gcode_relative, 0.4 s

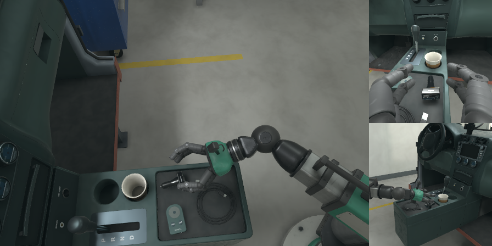R 228 -672 96, 76 -54 -36, -58 -82 0, 68, tips 18 -42 147, 18 42 147, -18 42 147, -18 -42 147. Camera 392 -507 805, -36 -32 -88, -64 77 -2

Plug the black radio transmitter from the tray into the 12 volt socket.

G91 G1 X3.1 Y-1.4 Z-29.1 A4.3 B6.1 C0.1 S68.6
